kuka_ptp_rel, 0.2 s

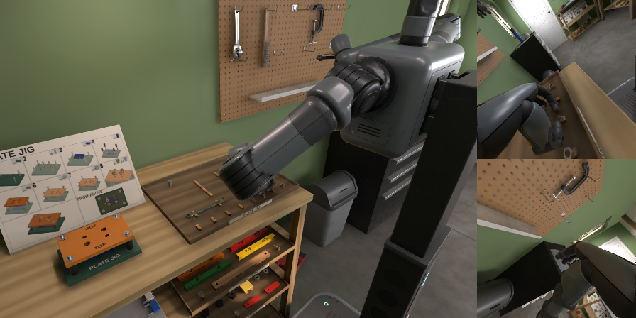R joints 50 105 -62 133 44 -97 105, 474 -470 359, -5 -36 -93, 49 -82 29, 96, tips 17 -13 122, 29 106 123, 6 107 125, -18 107 121. L joints 17 58 -55 115 73 -46 -46, 390 129 21, -1 0 -100, -4 100 0, 7, tips 17 -29 108, 25 -63 109, 6 -44 75, -13 -40 67. Torso joints 844. Base. Camera -226 828 687, 64 -59 -49, -67 -74 1

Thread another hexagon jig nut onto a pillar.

L: PTP_REL {A1 -0.33, A2 -0.43, A3 0.01, A4 -0.91, A5 0.49, A6 0.67, A7 -0.67}
L: GRIP(7.4)
